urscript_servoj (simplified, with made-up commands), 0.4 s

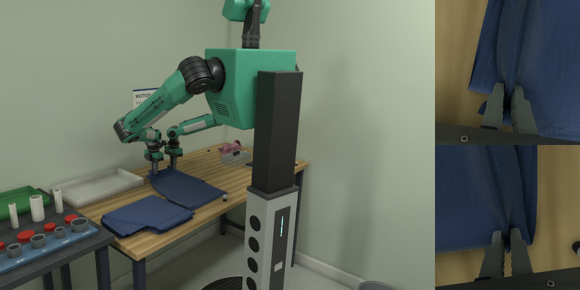R joints 55 -1 -83 44 61 -69 -55, 644 33 38, -1 4 -100, 98 22 0, 9. L joints 48 26 -75 71 56 -72 -31, 616 166 45, 2 -3 -100, -97 -24 -1, 10. Torso joints 851. Base. Camera -973 930 702, 77 -58 -27, -60 -80 3
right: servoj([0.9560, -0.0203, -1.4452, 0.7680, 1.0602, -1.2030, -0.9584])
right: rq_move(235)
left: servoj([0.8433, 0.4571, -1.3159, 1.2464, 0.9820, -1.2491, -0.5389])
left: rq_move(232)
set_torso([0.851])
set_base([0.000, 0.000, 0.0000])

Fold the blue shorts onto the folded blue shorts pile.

right: servoj([0.9727, 0.0689, -1.4482, 0.9775, 1.0153, -1.2449, -0.8478])
right: rq_move(243)
left: servoj([0.8553, 0.5061, -1.3121, 1.3784, 0.9428, -1.2918, -0.4628])
left: rq_move(243)
